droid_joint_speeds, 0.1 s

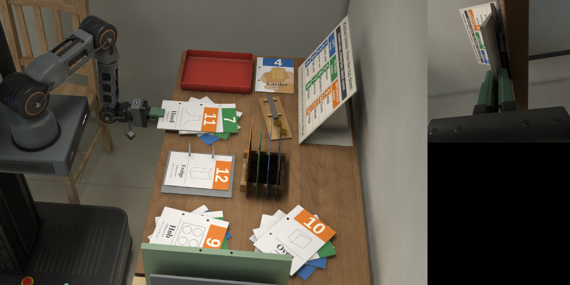R joints -56 74 113 56 -94 -84, 419 251 19, 100 0 0, 0 0 -100, 4. Torso joints 521. Base. Camera 741 -1237 1464, -6 69 -73, 100 9 0

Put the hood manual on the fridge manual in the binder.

[0.02, -0.14, 0.11, -0.02, 0.01, -0.03, 1.00, 0.000, 0.000, 0.000, 0.00]
